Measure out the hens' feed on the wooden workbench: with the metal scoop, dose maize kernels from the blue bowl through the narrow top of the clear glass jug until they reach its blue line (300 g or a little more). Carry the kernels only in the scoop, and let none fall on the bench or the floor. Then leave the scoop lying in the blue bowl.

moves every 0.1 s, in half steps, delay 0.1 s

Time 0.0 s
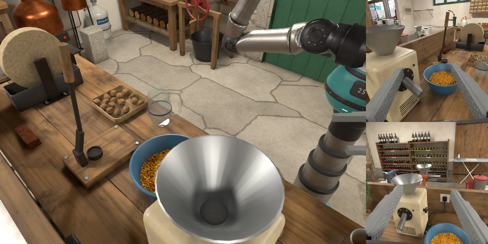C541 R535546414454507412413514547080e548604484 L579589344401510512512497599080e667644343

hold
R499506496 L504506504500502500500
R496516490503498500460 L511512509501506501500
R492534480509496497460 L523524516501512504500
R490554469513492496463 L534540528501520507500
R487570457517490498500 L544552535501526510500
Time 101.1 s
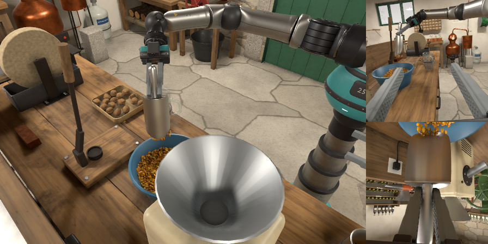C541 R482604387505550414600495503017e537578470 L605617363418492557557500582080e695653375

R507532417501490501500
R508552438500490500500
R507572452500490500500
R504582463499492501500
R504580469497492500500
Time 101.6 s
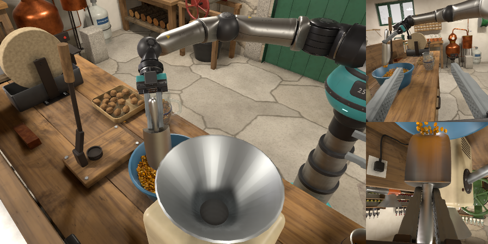C541 R485616369514551415599495513017e534581457 L605617363418492557557500582080e695653375

R501572483
R499564499500496500500
R494554517
R491542525501500501500
R488530531510498505500
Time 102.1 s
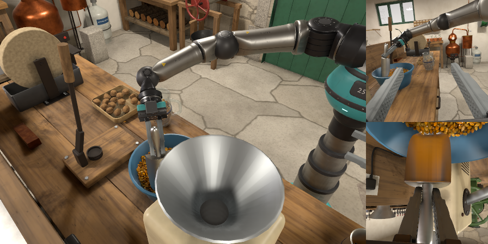C541 R485635366518549415598495518017e533591447 L605617363418492557557500582080e695653375

R488522534518494508500
R489514527525492509500
R492510518531490512500
R495508510532488514500
R499506501531486515500
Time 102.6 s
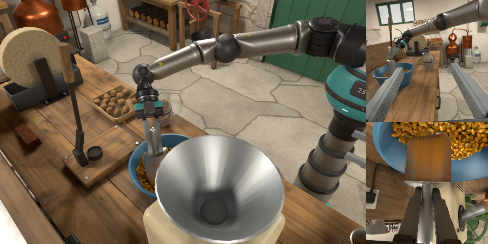C541 R482641374519566427597499525017e534589438 L605617363418492557557500582080e695653375

R504508493532486517500
R510510488533486518500
R515510486532486520500
R518510484529484519500
R518512484529484519500
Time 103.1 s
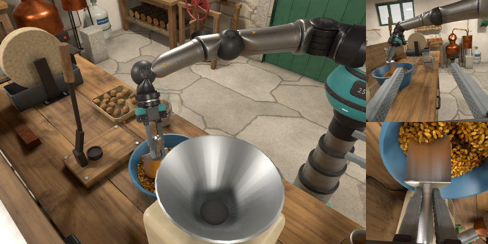C541 R485643371515586452592505539017e534582433 L605617363418492557557500582080e695653375

R518514484529486519500
R519514485526486522500
R522516488526484522500e506468486
R522516491526484522500e508472485
R520516489525484524500e505484485
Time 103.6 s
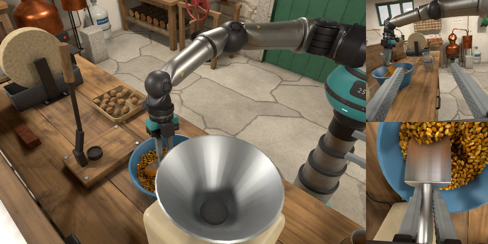C541 R491647367502597477583511554017e535575429 L605617363418492557557500582080e695653375

R519516494525484524500e505490485
R520516498525484524500e505492487
R520512501523482525500e503492494
R520506504520480525500e501492499
R518504508519480526500e500494503
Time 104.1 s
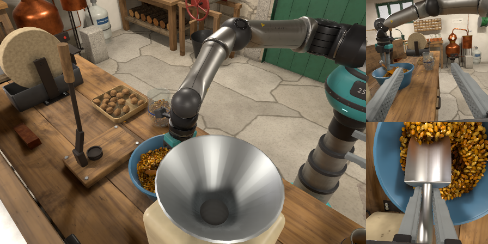C541 R496651366484599496571515569017e536573427 L605617363418492557557500582080e695652375

R517504509519482526500e500498503
R518500508519482526500e501496499
R519496509517482527500e501494499
R519490509516484529500e501494501
R521488511516484529500e500502500
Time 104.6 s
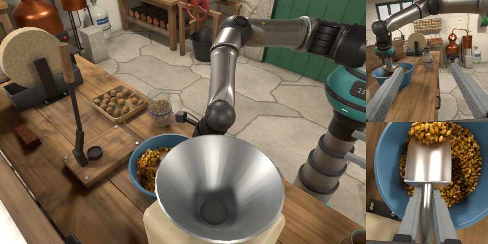C541 R501652368459591506553518583017e536572427 L605617363418492557557500582080e695653375

R519488509516484529500e500506497
R517488509515486530500e499514496
R512486508513488532500e500514489
R511484506513490534500e505508479
R508484506513492534500e507510475
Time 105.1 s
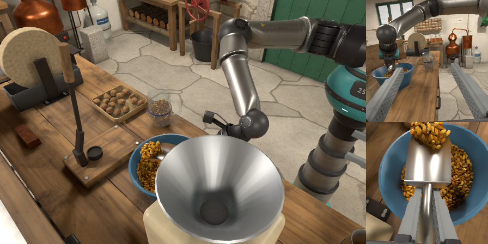C541 R506648371431572510533519592017e537574425 L605617363418492557557500582080e695653375

R506484503512492533500e505520476
R501482504511494536500e507518475
R500482506511494536500
R498482504512494533500
R501484504509494530500
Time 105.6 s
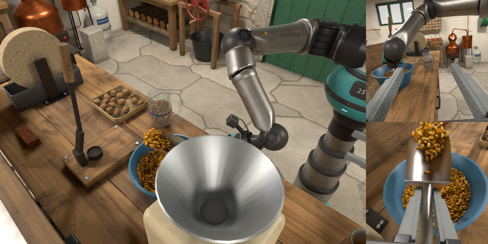C541 R507644372412547510521518596017e538578419 L605618363418492557557500582080e695653375

R523504498505496520500
R536518491
R501500499
R466478510
R491494505
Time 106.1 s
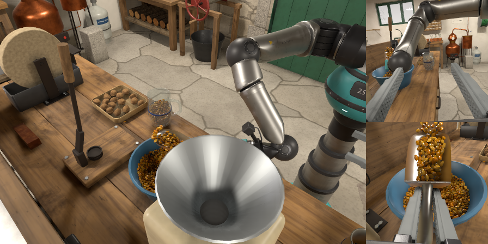C541 R509643372406534509515517597017e539579416 L605617363418492557557500582080e695653375

R537520490
R540520487
R513508496501500501500
hold
hold
